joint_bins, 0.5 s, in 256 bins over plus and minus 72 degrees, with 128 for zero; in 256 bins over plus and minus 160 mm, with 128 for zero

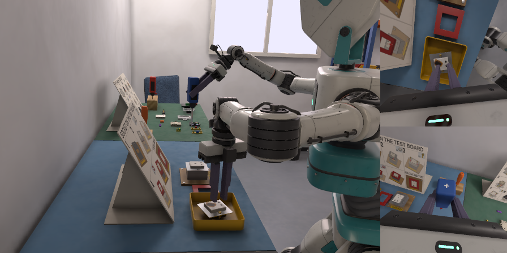R joints 78 54 -54 93 -97 69 1, 630 -239 272, 61 41 -68, 56 -83 0, 42. L joints 92 59 -96 125 -92 85 21, 372 232 67, 2 -1 -100, -71 -71 -1, 22. Torso joints 298. Base. Camera 190 1054 507, 31 -91 -27, -94 -33 4

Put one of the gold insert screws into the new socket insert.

128 128 128 128 128 128 128 63 125 137 126 132 125 126 122 44 128 128 128 128
